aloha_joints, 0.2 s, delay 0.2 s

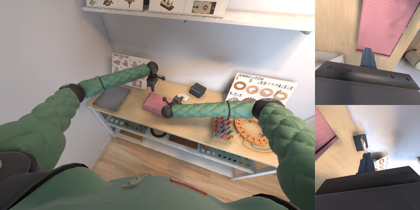R joints 65 29 -105 110 -10 -112 24, 743 -96 169, 85 -47 -21, 19 -11 98, 0. L joints 61 35 -73 93 66 -91 -50, 812 145 161, 0 1 -100, -97 25 0, 0. Torso joints 845. Head 8 50. Camera 142 12 799, 62 9 -78, 14 -99 0
[1.068, 0.618, -1.267, 1.629, 1.154, -1.590, -0.880, 0.00, 1.138, 0.500, -1.838, 1.914, -0.178, -1.957, 0.420, 0.00, 0.845, 0.138, 0.878]

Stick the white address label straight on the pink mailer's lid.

[1.068, 0.618, -1.267, 1.628, 1.154, -1.589, -0.881, 0.00, 1.048, 0.402, -1.829, 1.949, -0.330, -2.022, 0.338, 0.00, 0.846, 0.139, 0.878]
